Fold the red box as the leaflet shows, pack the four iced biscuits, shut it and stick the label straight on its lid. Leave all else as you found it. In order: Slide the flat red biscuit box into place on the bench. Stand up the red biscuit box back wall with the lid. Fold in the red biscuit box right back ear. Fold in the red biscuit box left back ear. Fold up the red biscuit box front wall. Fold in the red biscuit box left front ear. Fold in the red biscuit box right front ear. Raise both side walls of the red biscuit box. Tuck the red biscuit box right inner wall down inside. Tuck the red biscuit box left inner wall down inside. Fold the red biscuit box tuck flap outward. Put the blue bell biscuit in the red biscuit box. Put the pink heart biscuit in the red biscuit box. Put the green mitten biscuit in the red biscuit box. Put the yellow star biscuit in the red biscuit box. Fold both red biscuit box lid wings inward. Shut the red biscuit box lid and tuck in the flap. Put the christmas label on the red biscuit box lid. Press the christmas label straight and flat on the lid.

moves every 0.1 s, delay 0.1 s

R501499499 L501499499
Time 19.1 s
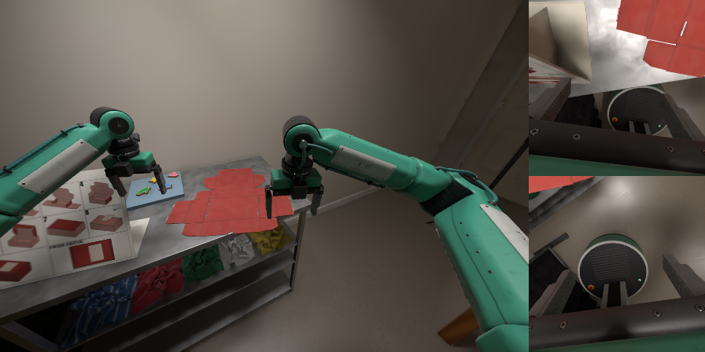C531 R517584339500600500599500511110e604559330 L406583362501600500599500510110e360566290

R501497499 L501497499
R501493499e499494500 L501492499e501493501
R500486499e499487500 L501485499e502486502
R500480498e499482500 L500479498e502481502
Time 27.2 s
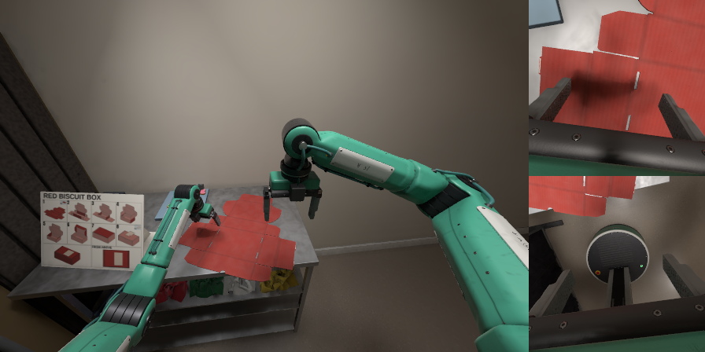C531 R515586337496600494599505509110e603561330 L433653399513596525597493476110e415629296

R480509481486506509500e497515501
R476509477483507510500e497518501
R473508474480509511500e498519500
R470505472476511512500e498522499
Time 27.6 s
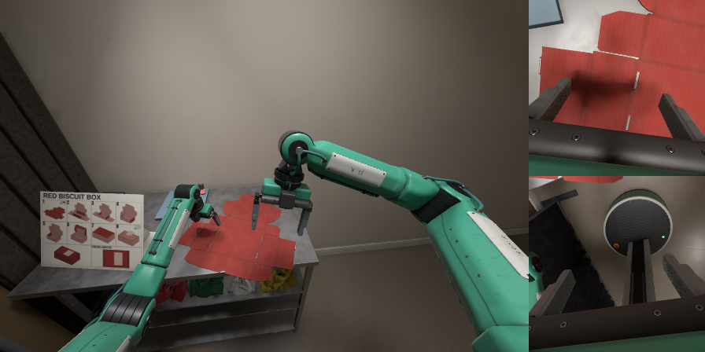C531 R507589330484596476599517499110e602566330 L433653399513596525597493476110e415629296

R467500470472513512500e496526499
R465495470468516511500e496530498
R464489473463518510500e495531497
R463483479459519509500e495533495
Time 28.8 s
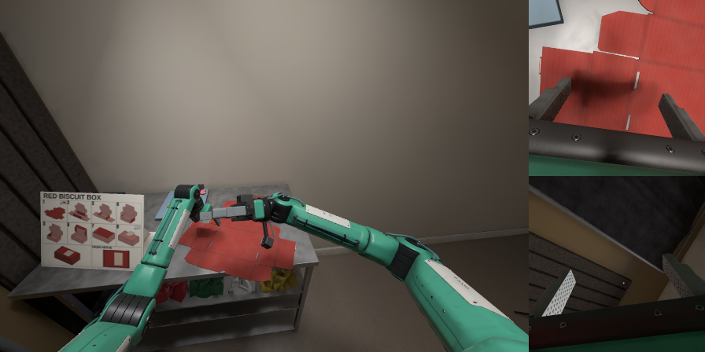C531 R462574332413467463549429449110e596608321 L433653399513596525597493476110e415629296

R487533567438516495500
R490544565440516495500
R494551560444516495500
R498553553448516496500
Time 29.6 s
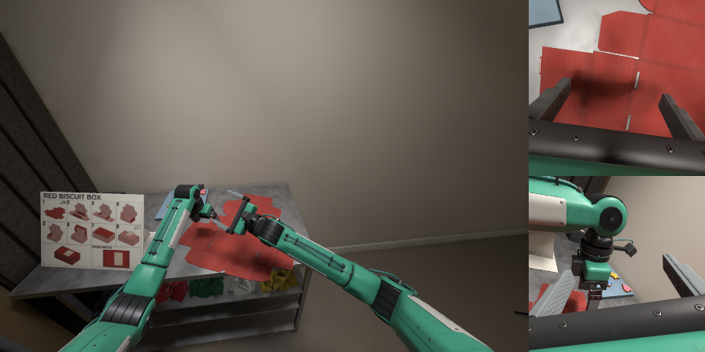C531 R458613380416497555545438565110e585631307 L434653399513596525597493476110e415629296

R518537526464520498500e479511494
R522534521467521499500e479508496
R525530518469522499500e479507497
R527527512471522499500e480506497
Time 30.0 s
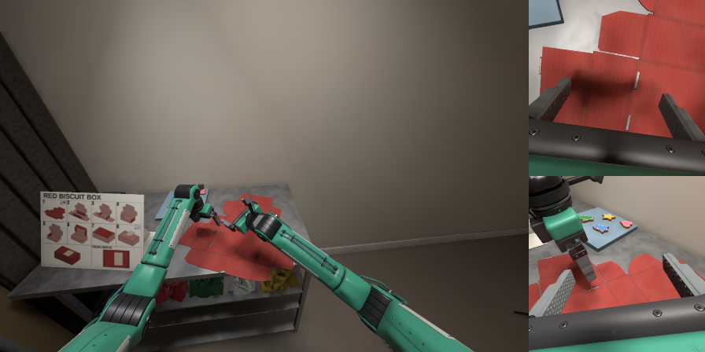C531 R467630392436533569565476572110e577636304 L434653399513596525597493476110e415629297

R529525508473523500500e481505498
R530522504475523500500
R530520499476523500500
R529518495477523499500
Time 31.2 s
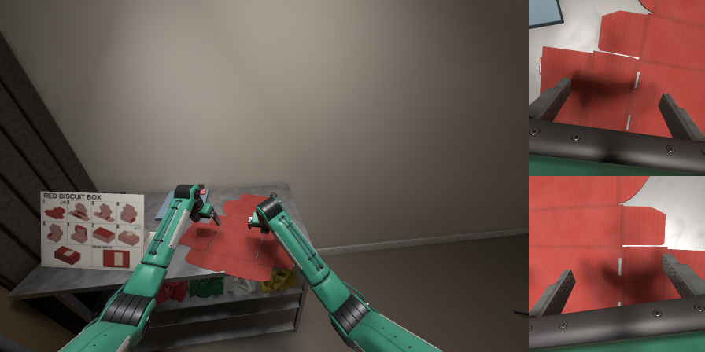C531 R499652386492591541599511494110e558641300 L434653399513596525597493476110e415629297

R510502489492509499500
R508501491494507499500
R506500494496505499500
R503500495497503499500
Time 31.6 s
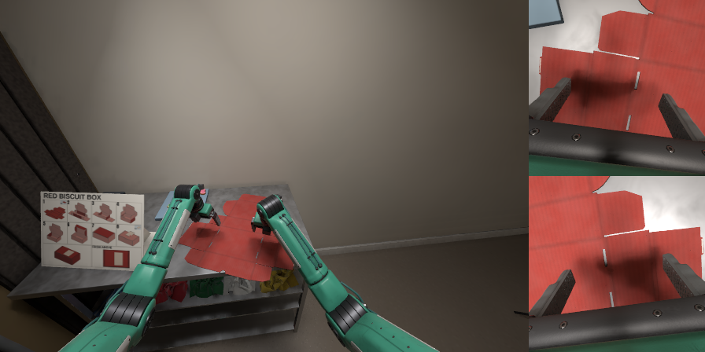C531 R503653382499595531597508479110e556641300 L434653399513596525597493476110e415629296

R502500497
hold
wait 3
R500498499
hold
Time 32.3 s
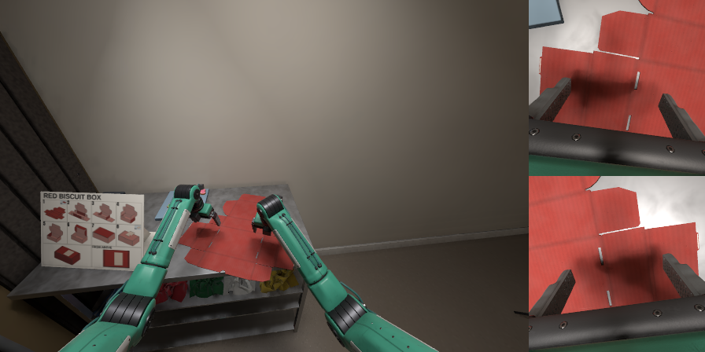C531 R504653381500596528597507476110e555641300 L434653399513596525597493476110e415629296

hold
R501503498500500500474 L500504499500500500474
R501508499500500500460 L499509499500500500460
R501511499500500500460 L499510498500500500460
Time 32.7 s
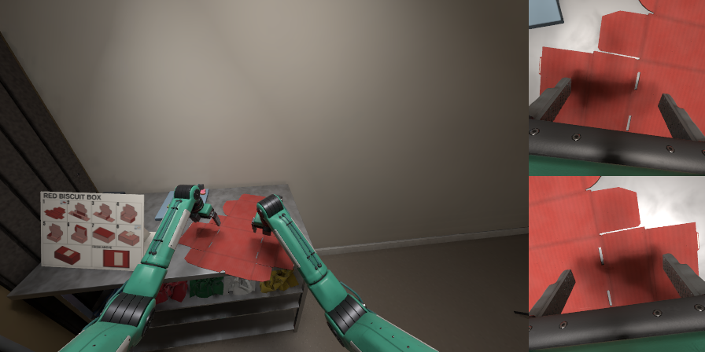C531 R504653381500596528597507476110e555641300 L434653399513596525597493476109e415629296

R500511499500500500460 L499510498500500500460
R500510499501500500469 L499511498500500500473
R501510499501500500465 L498511499500500500469
R501510499 L498510499
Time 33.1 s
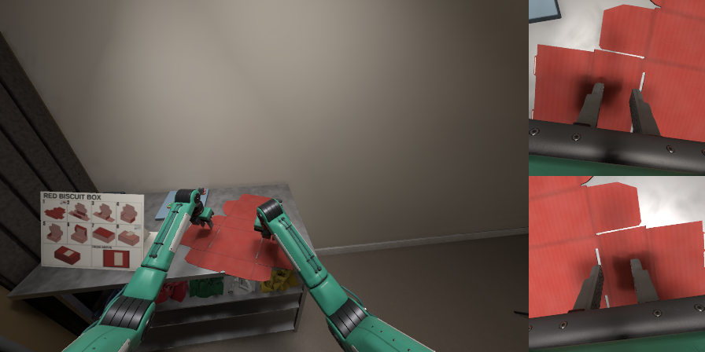C531 R504659381500596528597507476033e556643298 L433659398513596525597493476033e415631295

R501510499500500501488 L499510499500500500488
R500513499 L500513499
R501515499 L500515498
R500513499 L500513498
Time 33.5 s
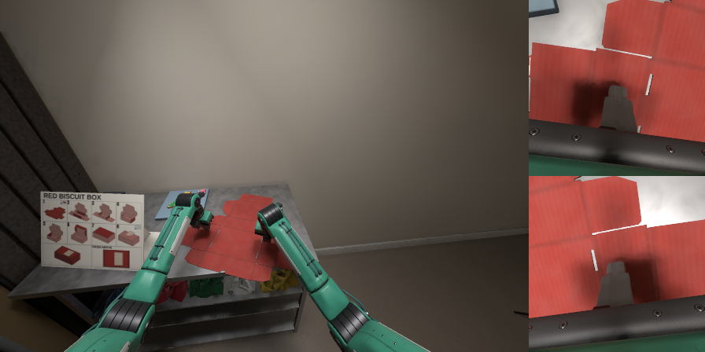C531 R504663380500596528597507476000e557644296 L432664399514596525597493476000e415632294

R501509499 L500510499
R500505499
hold
hold
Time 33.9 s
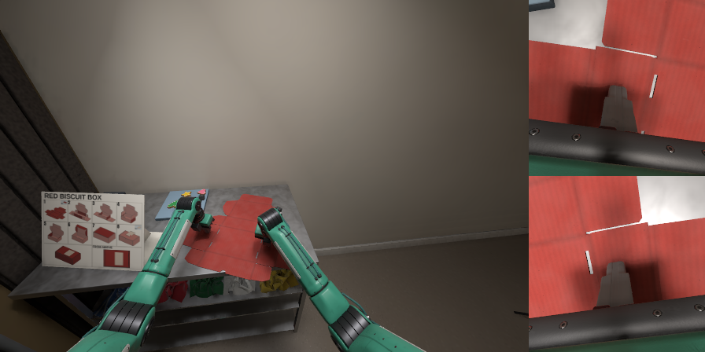C531 R504669381500596529597508476000e556645295 L432668399513596525597493476000e415633294

R500503500 L501507499
R501504500 L502507497500499500500
R508504498500497500500 L507507488500496500500
R515504495500494500500 L514508476499494500500
R520504492500493499500 L518508469498493500500
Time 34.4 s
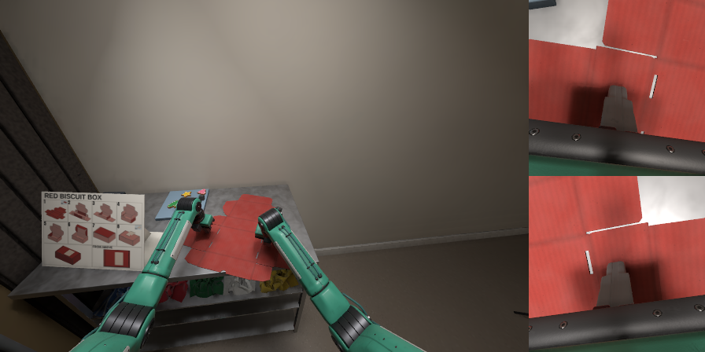C531 R505669381499596529597508478000e558646295 L433668398512595527597493479000e416634292

R520504492499493499500 L520508468498492499500
R520505493499493500500 L519508469498492499500
R520505493499492500500 L519508469498492499500
R520505492500492500500 L519508469498492500500
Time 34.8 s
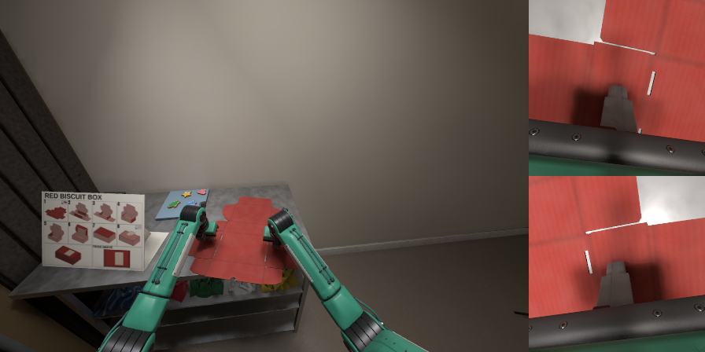C531 R512668378496596529599508489000e566647292 L439667386509595529599493490000e418642283

R520505492500493499500 L520508470498492500500
R520505492499492499500 L520508470498493499500
R520505492499492499500 L520508470498493499500
R521505492499492499500 L520508470498492499500
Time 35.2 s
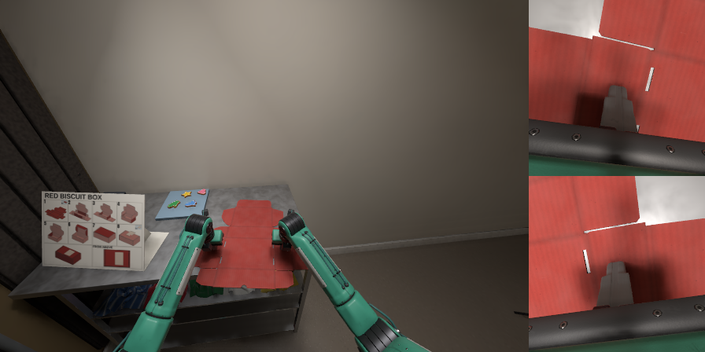C531 R520668375492596528600508501000e574648290 L446667374505595530600494502000e422649274

R519505491499492500500 L519508472497493499500
R513505494 L513508480497496499500
hold
hold
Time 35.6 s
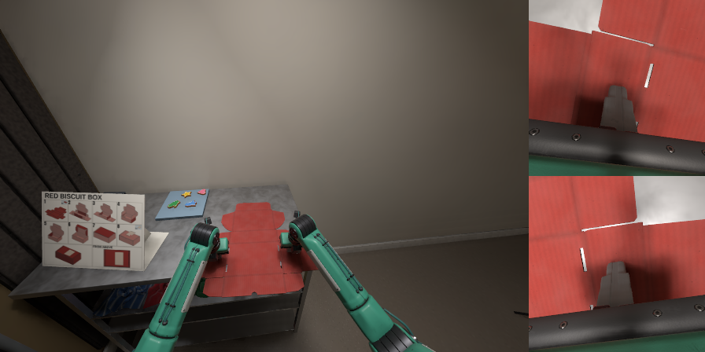C531 R526668373489595528599508511000e581648287 L452667365503595530599493511000e426653267

hold
L502508491
R501505500 L502508486
L501508488
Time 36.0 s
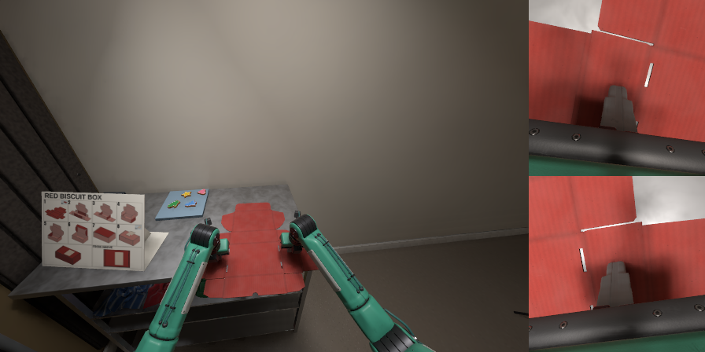C531 R526668372489596527599508511000e581648287 L453667364503595530599493512000e426653266

hold
hold
hold
R503490506499500504500 L505493491501500501514
R507477513499501508500 L512480485505500501524
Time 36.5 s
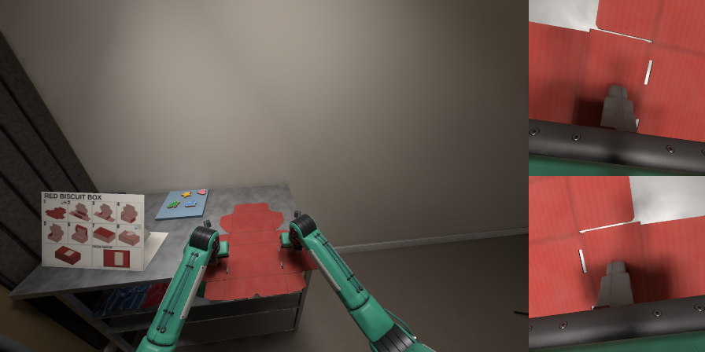C531 R526668373489596527599508511000e581648287 L453668362504595530599493512000e426654265

R508477516500502513500 L520477483510500502500
R508486514499502516500 L525486481514500503540
R509491515499503517500 L527492480516500503500
R509493517499503517500 L526493481515501503536
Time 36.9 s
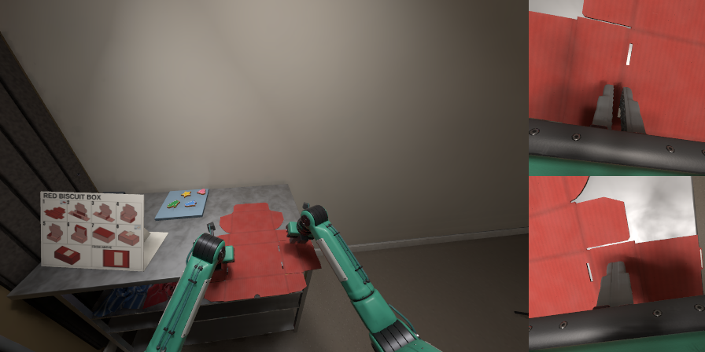C531 R530661379473593526596526508000e582647289 L461660354500590543599494511021e428657256

R509494517499503517500 L526494482515501502500
R509493517500502517500 L526496482516500502516
R509492517500502517500 L526498481516500503500
R509491517499503517500 L525499481516500503516
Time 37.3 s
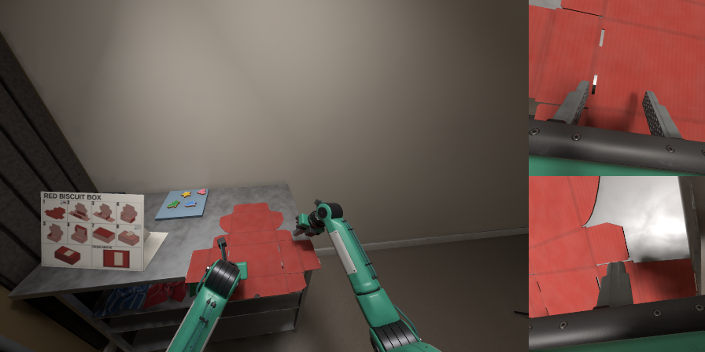C531 R533659386453585526588547504000e581646289 L471658347498580560599496509067e430660243

R508492517499503517500 L524501481516500503500
R507493517499503517500 L524504481516501503516
R505494517499503517500 L524506482515501503500e498501476
R504494518499503517500 L525509483514500502503e500500479
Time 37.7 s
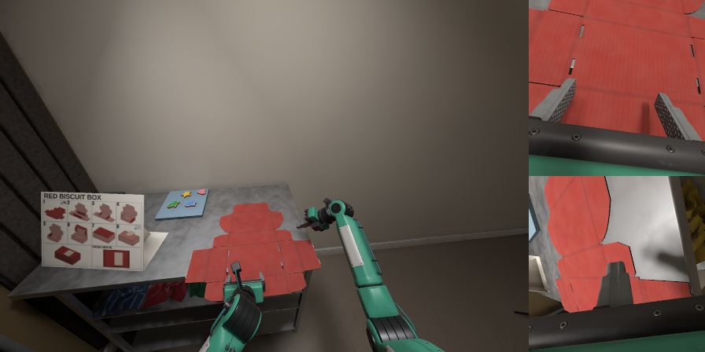C531 R537655395432568527570571499000e579645292 L483658339493560579600499509105e430662230

R502495518499503517500 L522515489510500501500e504500485
R500497519499503517500 L519520494506501501500e506501492
R496498519499503517500 L510521499e503501498
R494499520499503517500 L503522502
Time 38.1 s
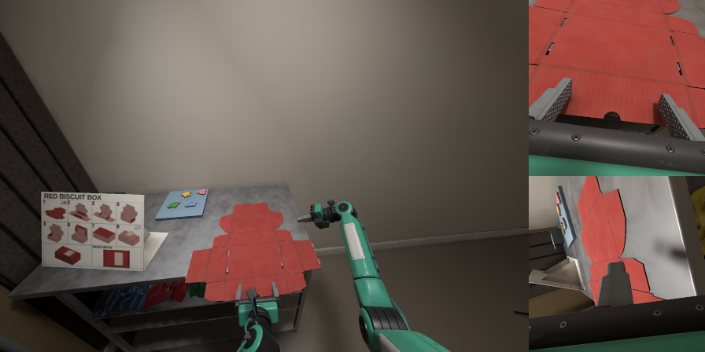C531 R539654404417548529549587495000e575643297 L493665334492547588600500509108e432662223

R493500520499503516500 L499521503
R489500518499502515500 L498520503
R477499510500501509500 L499512501
R464499502500501503500
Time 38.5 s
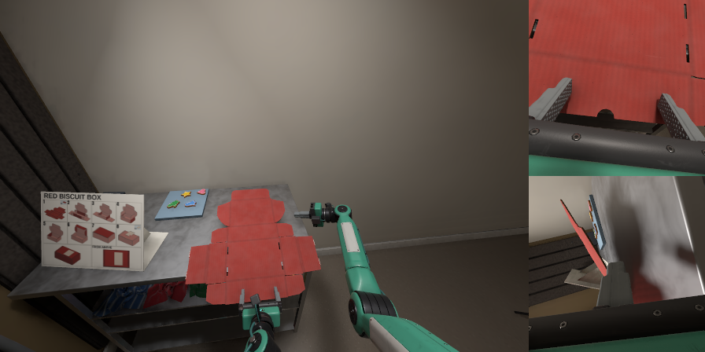C531 R536654412409526531525596492000e570638304 L494674335492547588600500509108e432662223

R459499498
R458498497 L499499499
R459499497
R462500498 L499498500
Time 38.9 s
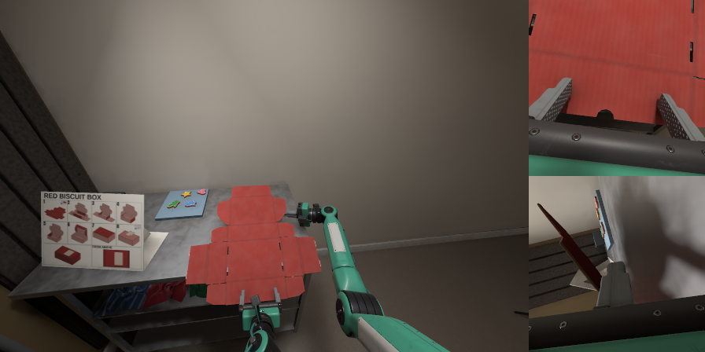C531 R519654413408524532522597492000e561639303 L495675335492547588600500508108e432662223

R476499498 L500489499
L500479497
L500475496e502500504
L500475501e502500509
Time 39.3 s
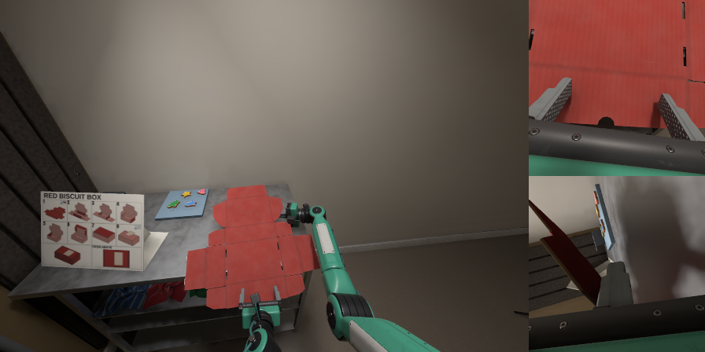C531 R509654412408524532523597491000e556640302 L495670335492547588600500508108e433662223

L498479521e506500523
L496484542e509499538
L495489551e508497543
L495495548e506495540
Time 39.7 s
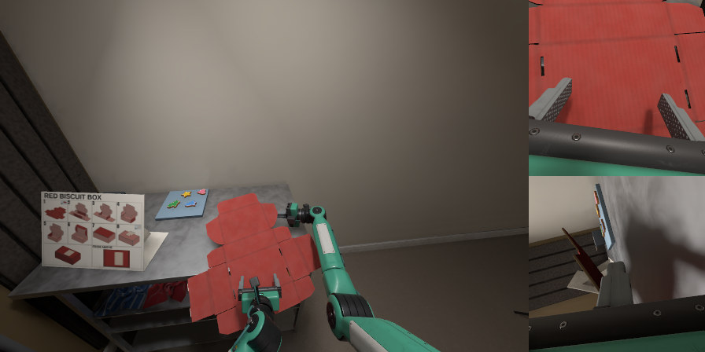C531 R509654413408524532522597492000e556640303 L494662344492547588600500508108e435662232

L496506535e503496528
L498516522e501498516
L499521510e499499506
L499520502
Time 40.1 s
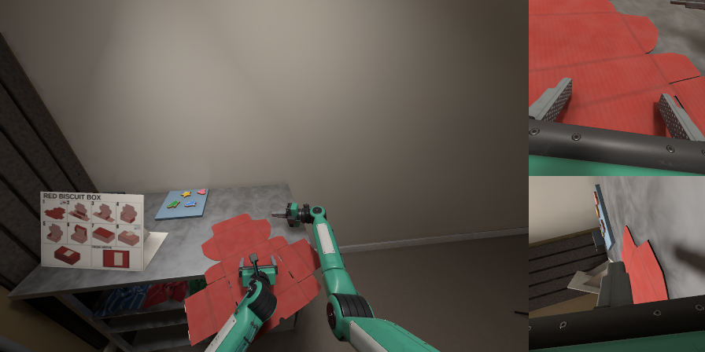C531 R509654412408524532522597492000e556640302 L492664361492547588600500508108e436660244

L498518498
hold
L497518499
hold
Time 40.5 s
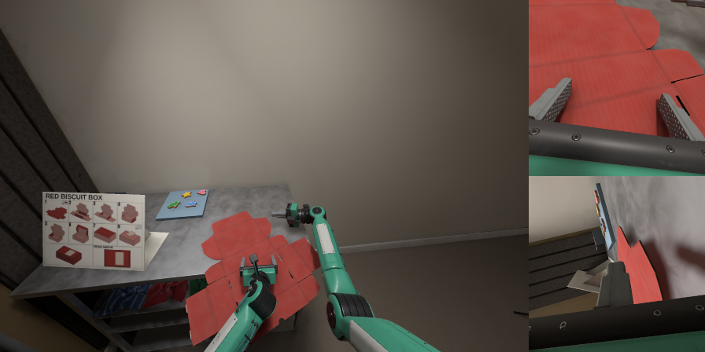C531 R509654413408524532522597492000e556640304 L493666363493545589600499508108e436660246

hold
hold
R499500501
R499501502
hold
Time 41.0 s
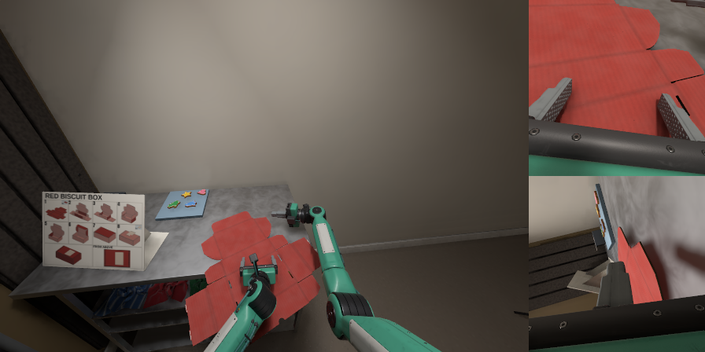C531 R508654414408524532522597492000e556640304 L493665363493546589600499508108e436660246

hold
R499499500
hold
R509500501 L497517500495499501500
R525500501 L497515500490499500500
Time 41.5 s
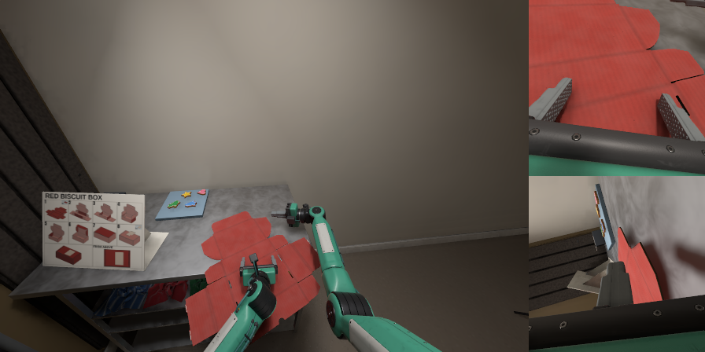C531 R508654414408524532522597492000e555639304 L493665363493546589600499508108e436660246

R537500502 L497512501487499500500
R540500501 L497508501486499500500
R540499501 L498507505488503501500
R540499500500499500500 L499506514493508501500
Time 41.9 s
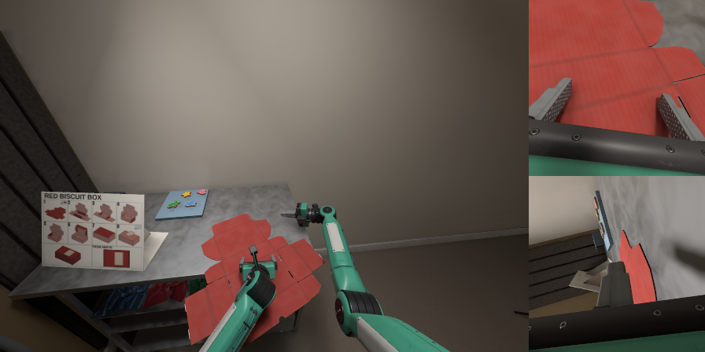C531 R522654414408524532522597492000e563639304 L492666363494560580600499509108e439659249

R529498500 L499506520497512501500
R513498500 L499507522499513501500e479492524
L499507523499514501500e478491525
L499507523498514502500
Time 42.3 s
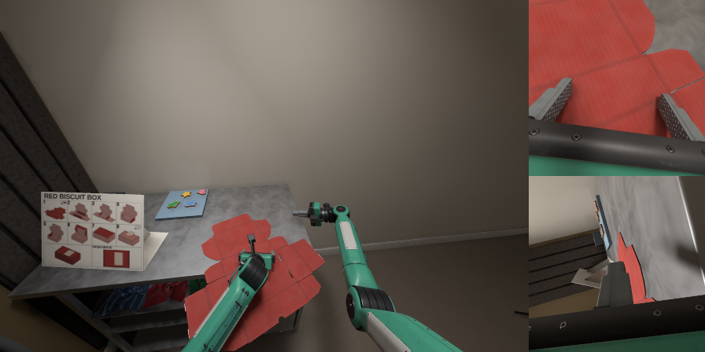C531 R535654414408524531522597492000e569637306 L493666371506563577600499493108e434657258

L499507523498514502500
L499507523499514501500
L498507517499511501500
L498507508499506502500
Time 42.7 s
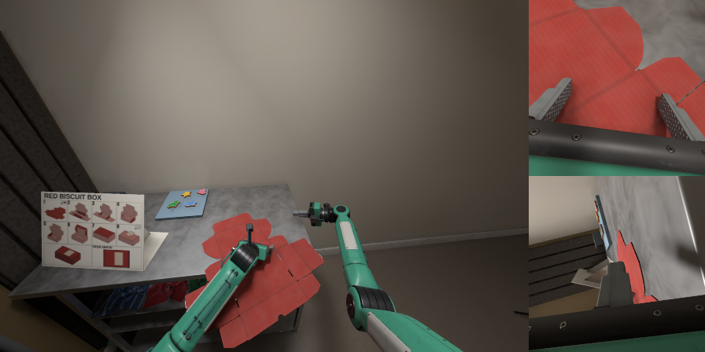C531 R535654414408524531522597492000e570637306 L494666381523563574596499472108e426652268

hold
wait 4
R499500499
hold
R499499498
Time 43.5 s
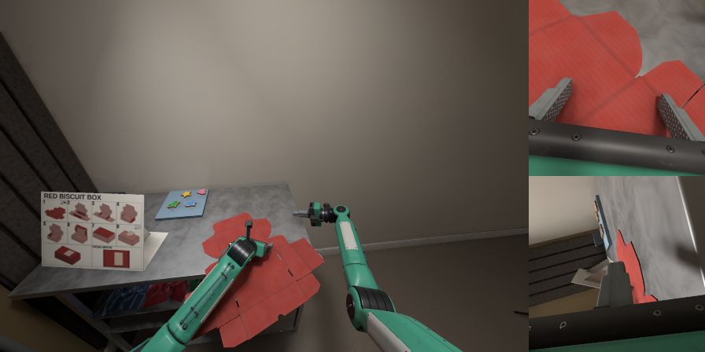C531 R535654414408524531522597492000e570637305 L494666384526563573594499467108e424651271

hold
hold
R498490493501499495500
R497483486502497489500
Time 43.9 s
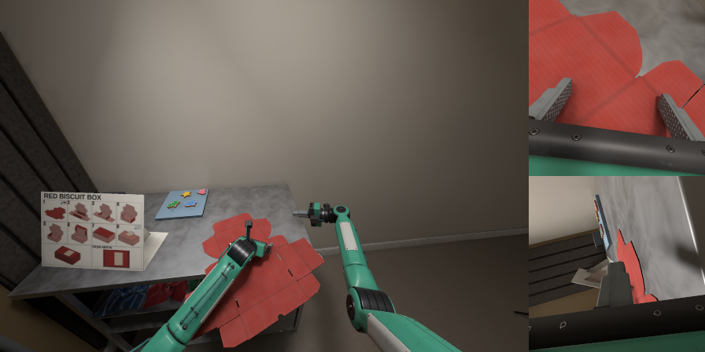C531 R535654413408525531523597492000e570637305 L494666384526563573594499467108e424651271

R497490481503496485500
R497500478503495483500
R497504478503495483500
R497505478503495483500
